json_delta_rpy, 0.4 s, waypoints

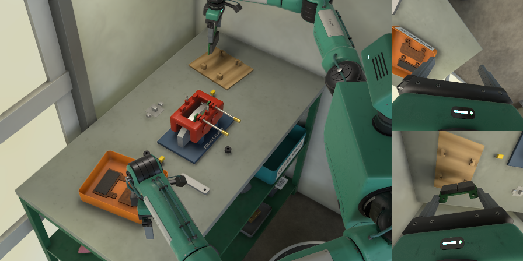R 429 -816 185, 2 -1 -100, 33 94 0, 95. L 653 45 202, 0 0 -100, 0 100 0, 110. Base. Camera 545 810 1415, -2 -67 -74, -100 3 0

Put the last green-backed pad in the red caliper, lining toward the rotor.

{"right": {"position": {"x": 27.6, "y": 106.4, "z": 78.2}, "rotation": {"roll": 0.3, "pitch": 0.1, "yaw": -1.9}, "grip": 0.78}, "left": {"position": {"x": 0.0, "y": 0.3, "z": 0.0}, "rotation": {"roll": -0.1, "pitch": 0.0, "yaw": 0.0}}, "base": {"forward": -0.1, "left": -0.1, "turn_left": 0.0}}
